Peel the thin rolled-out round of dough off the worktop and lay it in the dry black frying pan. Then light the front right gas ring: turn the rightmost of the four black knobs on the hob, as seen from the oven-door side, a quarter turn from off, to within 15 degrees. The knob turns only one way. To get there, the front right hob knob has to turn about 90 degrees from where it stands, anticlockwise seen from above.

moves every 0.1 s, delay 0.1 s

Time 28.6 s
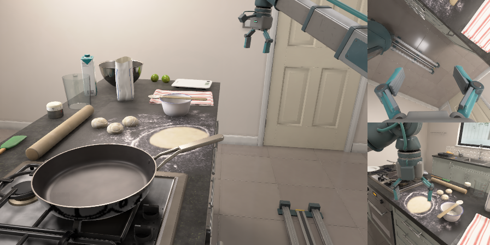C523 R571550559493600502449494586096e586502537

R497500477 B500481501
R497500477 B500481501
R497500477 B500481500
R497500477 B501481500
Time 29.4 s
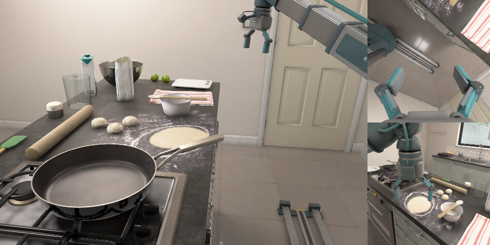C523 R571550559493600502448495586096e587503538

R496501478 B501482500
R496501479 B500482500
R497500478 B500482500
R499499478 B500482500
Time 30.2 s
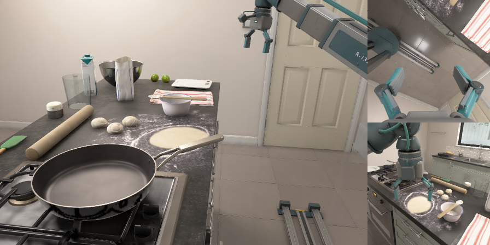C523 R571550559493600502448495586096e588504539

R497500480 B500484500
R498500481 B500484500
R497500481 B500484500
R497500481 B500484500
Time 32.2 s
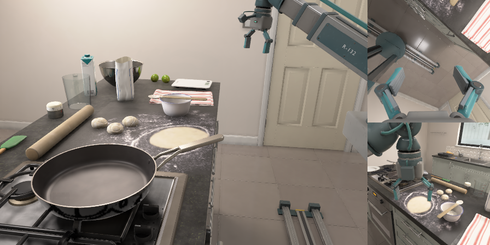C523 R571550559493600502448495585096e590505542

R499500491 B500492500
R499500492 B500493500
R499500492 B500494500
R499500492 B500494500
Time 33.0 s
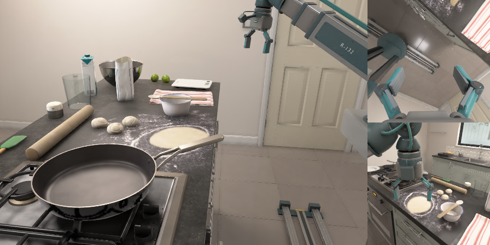C523 R571550559493600502448495585096e591505542

R500500496
R499500497 B500498500
R500500497 B500498500
hold
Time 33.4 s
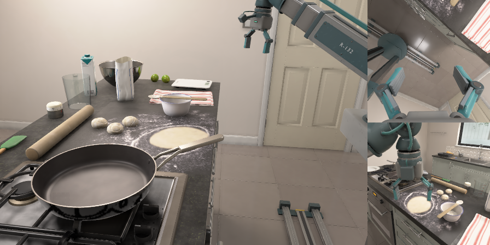C523 R571550558493600502448495585096e591505542

R500500499
hold
hold
hold
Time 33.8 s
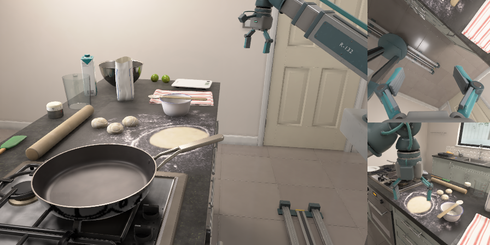C523 R571550558493600502448495585096e591505542

hold
hold
R499500500500499500500
R498500500501497500500
R496501499501494500500
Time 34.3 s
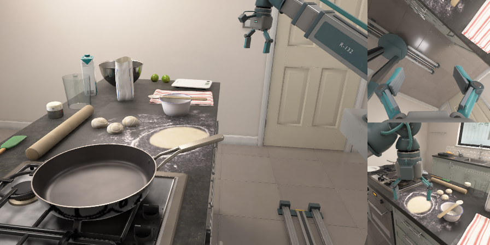C523 R571550558493600502448495585096e591505542

R494501499502492500500
R493502498502489500500
R491502498503486501500
R490502498503484501500
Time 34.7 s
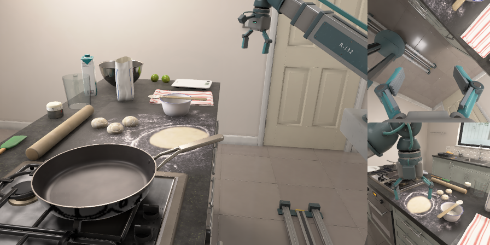C523 R569551558492600503438493578096e589506541

R488502497504481501500
R486503497505479500500
R484503496506477500500
R483503495506474500500
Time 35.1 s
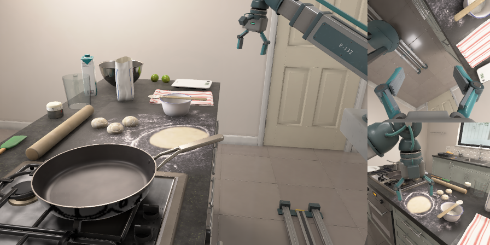C523 R564551557491599507422489562096e586507538

R481503494506472500500
R480504494507470500500
R478504494508468499500
R477504492509466499500
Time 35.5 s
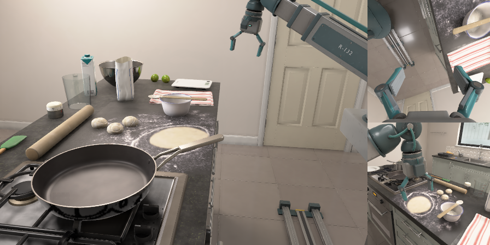C523 R558553555488599511406485532096e582508535

R476504491509464498500
R475504490510462498500
R474504489511460498500
R473503488511459498500
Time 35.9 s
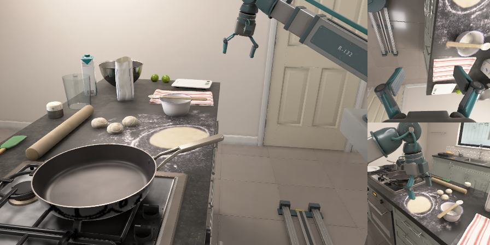C523 R550554551485598516402486489096e577509530

R472503487512458497500
R471503486513457496500
R470504485514455495500
R470503484515454495500
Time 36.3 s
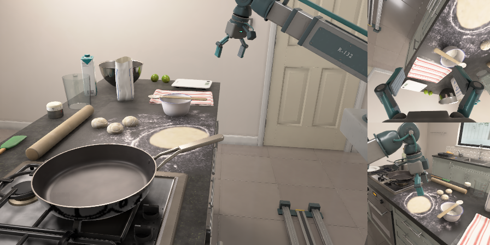C523 R540555547480596521418495443096e572511524

R470503482516454494500
R470502481516453494500
R470503480517453494500
R470502478518453493500
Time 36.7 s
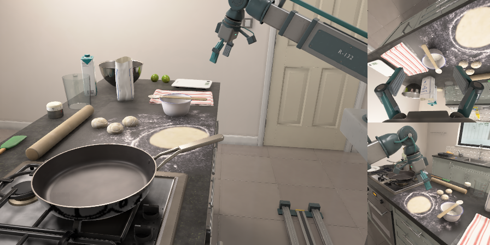C523 R531556541474593526459513410096e566513517

R470502477519453493500
R469502476520453492500
R470502475520453492500
R470501474521453492500
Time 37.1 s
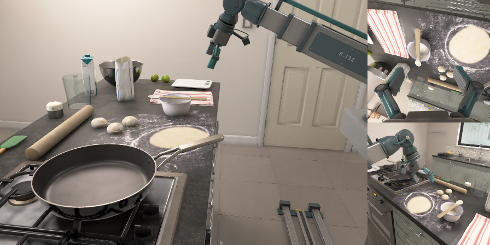C523 R521557533466589530511536407096e561515508

R472501473522454492500
R472500472522455492500
R473501471523456492500
R473500471523457491500
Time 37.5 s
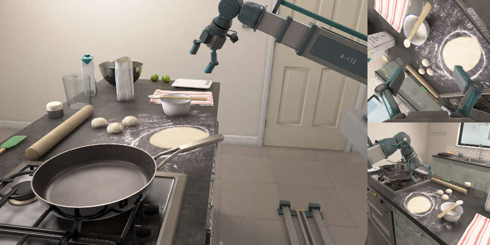C523 R511557524458585532557552437096e558518500

R475500471523458492500
R476499470523459492500
R477499471524461492500
R478499470524462492500
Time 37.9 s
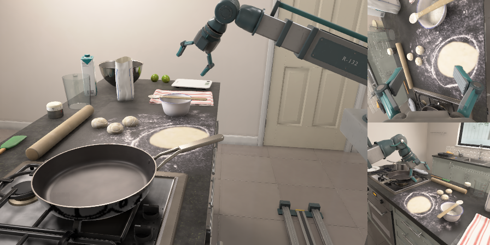C523 R503557514451580533581556485096e555520492

R479500470523464493500
R481500471523466493500
R482499472522468494500
R484499472522469494500
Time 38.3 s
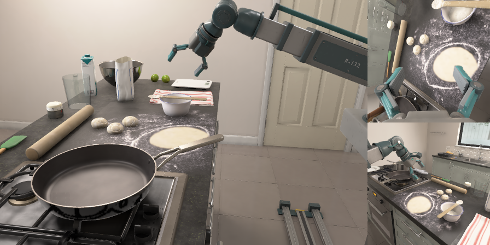C523 R497557505444576533582547532096e552522484

R485499473521471494500
R486499474520473495500
R487499475519475495500
R488499477518477496500
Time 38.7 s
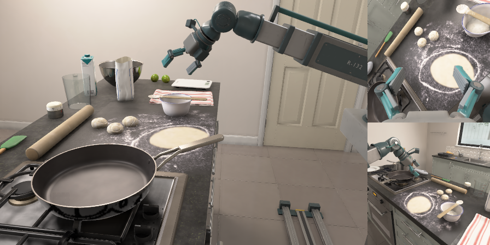C523 R492556496438572532569531566096e551523477

R490499478517479496500
R491499481515481497500
R492499482514483497500
R493499484512485498500
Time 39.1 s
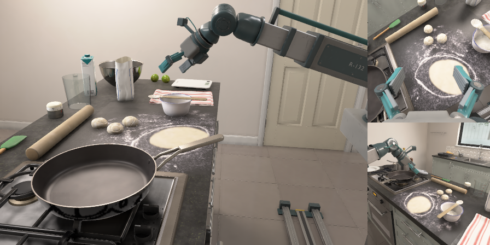C523 R489556489434569530553514584096e550524472

R494499486511487498500
R496499488509490498500
R497500491507492499500
R497500493505494499500
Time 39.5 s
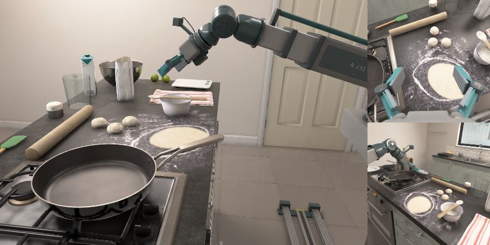C523 R487556485432567529541503591096e550525469

R498500496503496500500
hold
R500500499501499500500
hold
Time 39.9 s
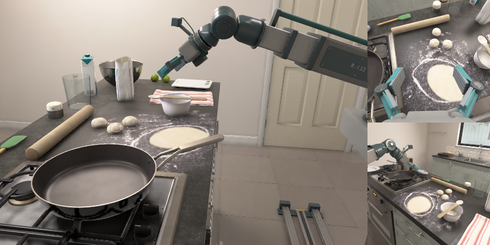C523 R487556484431566529538500593096e550525469

hold
R499509500
R498519501
R497534502
R496546503
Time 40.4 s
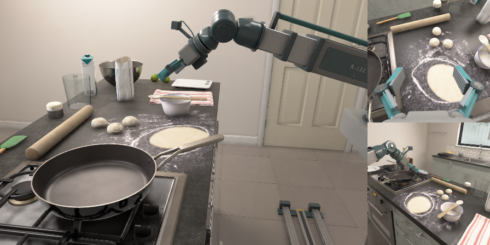C523 R486561484431566529538500593096e550529469

R495557504501500499500
R495565505
R494569505501500499500
R495570505501500499493
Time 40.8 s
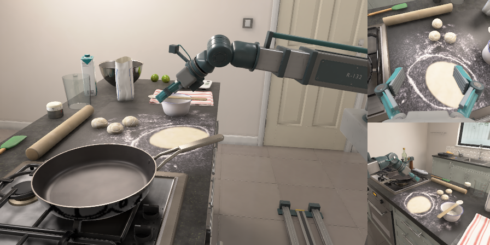C523 R484581486431566529538499592096e548546469

R496565503
R497559502501500499469
R498551501
R499546501500500500464
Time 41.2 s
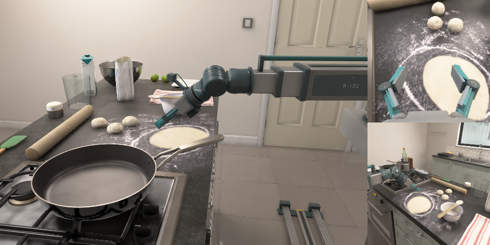C523 R483601486432566530538497592078e547563470

R499537501
R500528500
R500517500
hold
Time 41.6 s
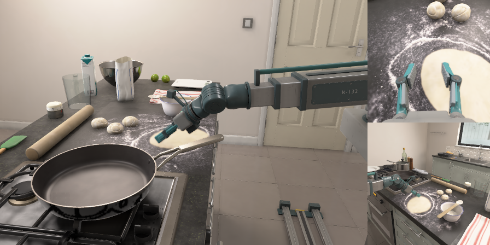C523 R483612487431566530538498592054e547571470

hold
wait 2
R500501500
R500503500501499500500
R500504500
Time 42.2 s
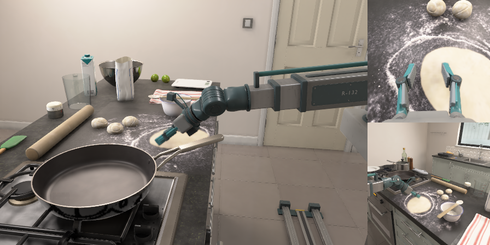C523 R483613487431566530538497592054e547572470

R500505501
R500506501
R500506501
R500506500
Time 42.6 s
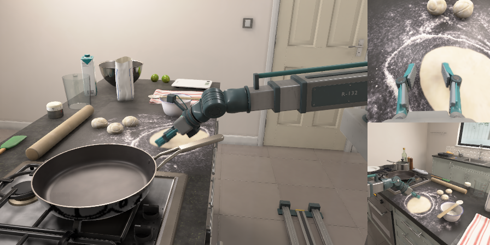C523 R483614487431566530537497593054e547574470

R500506500
R500506500
R500506500
R500505500
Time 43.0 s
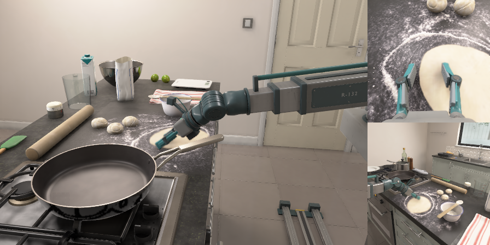C523 R483616487431566530537497593054e547575470

R500500500
hold
hold
hold
